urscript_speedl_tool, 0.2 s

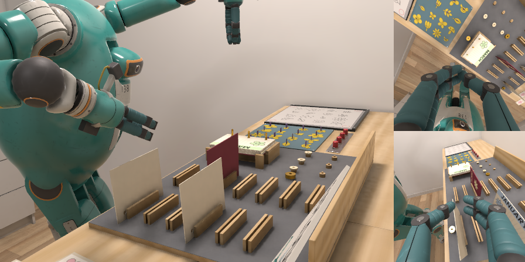R -117 185 729, 50 50 71, 77 12 -63, 14, tips 0 -16 145, 12 15 147, -12 15 147. L 105 38 1136, 0 100 0, 3 0 -100, 0, tips 0 5 145, 12 -3 146, -12 -3 146. Base. Camera 375, -1 26 97, 100 5 0

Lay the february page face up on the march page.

speedl(in_tool([-0.144, -0.027, -0.149, 0.07, -0.47, -0.64]), a=5) # right
rq_move(226) # right
set_thumb([0.000, 0.000, 0.000]) # right
set_index([0.000, 0.000, 0.000]) # right
set_middle([0.000, 0.000, 0.000]) # right
speedl(in_tool([0.000, 0.000, 0.000, 0.00, 0.00, 0.00]), a=5) # left
rq_move(255) # left
set_thumb([0.000, 0.000, 0.000]) # left
set_index([0.000, 0.000, 0.000]) # left
set_middle([0.000, 0.000, 0.000]) # left
set_base([0.000, 0.000, 0.00])
